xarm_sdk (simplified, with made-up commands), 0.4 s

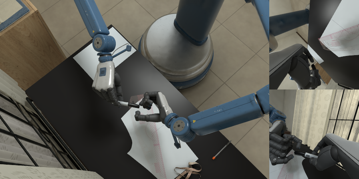R 731 234 183, 11 64 -76, 77 42 47, 0, tips 21 52 175, 23 84 178, 9 64 89, -15 61 80, -31 59 72. L 690 309 177, 59 -73 -35, 79 42 44, 21, tips 24 -37 154, 24 -96 156, 9 -62 105, -14 -57 93, -30 -55 84. Camera 894 559 1394, -20 -25 -95, -74 67 -2
right.set_servo_cartesian([730.6, 234.3, 182.5, 148.2, -26.5, 134.1])
right.set_gripper_position(0)
right.move_thumb(20.8, 52.4, 175.4)
right.move_index(23.0, 83.7, 178.2)
right.move_middle(9.4, 63.6, 88.7)
right.move_ring(-14.6, 60.5, 79.7)
right.move_little(-31.2, 59.3, 72.4)
left.set_servo_cartesian([689.9, 309.0, 176.9, 128.3, 55.9, 71.9])
left.set_gripper_position(128)
left.move_thumb(24.0, -37.1, 154.2)
left.move_index(24.4, -96.2, 156.0)
left.move_middle(9.0, -61.6, 105.5)
left.move_ring(-13.9, -57.2, 93.3)
left.move_little(-30.3, -55.4, 84.3)

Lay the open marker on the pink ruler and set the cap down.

right.set_servo_cartesian([730.7, 234.3, 182.6, 148.2, -26.5, 134.1])
right.set_gripper_position(1)
right.move_thumb(28.6, 99.4, 151.4)
right.move_index(32.5, 33.3, 150.4)
right.move_middle(9.4, 63.6, 88.5)
right.move_ring(-14.5, 60.2, 79.7)
right.move_little(-30.3, 58.9, 72.8)
left.set_servo_cartesian([701.6, 286.7, 177.7, 128.2, 55.9, 71.8])
left.set_gripper_position(122)
left.move_thumb(24.0, -37.3, 154.2)
left.move_index(24.4, -96.0, 155.8)
left.move_middle(9.0, -61.9, 105.3)
left.move_ring(-13.9, -56.9, 93.5)
left.move_little(-30.2, -54.9, 84.9)
